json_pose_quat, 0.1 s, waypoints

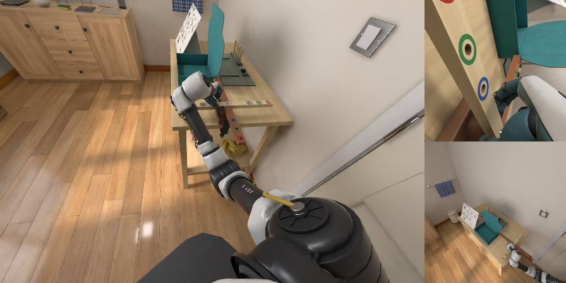R 537 -484 77, -30 -59 -75, 89 -46 0, 43, tips 15 18 124, 24 75 125, 6 75 125, -10 41 59, -22 40 53. Base. Head -40 42. Camera 137 -57 498, 45 -47 -76, -63 -77 11
{"arm": {"position": [0.537, -0.484, 0.077], "rotation": [0.186, 0.799, 0.485, -0.303], "gripper": 0.043, "thumb": [0.015, 0.018, 0.124], "index": [0.024, 0.075, 0.125], "middle": [0.006, 0.075, 0.125], "ring": [-0.010, 0.041, 0.059], "little": [-0.022, 0.040, 0.053]}, "base": [0.000, 0.000, 0.000], "head": [-0.696, 0.734]}

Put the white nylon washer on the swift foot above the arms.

{"arm": {"middle": [0.006, 0.076, 0.125], "ring": [-0.010, 0.041, 0.061], "little": [-0.021, 0.039, 0.058]}, "base": [-0.001, 0.000, 0.000], "head": [-0.695, 0.733]}
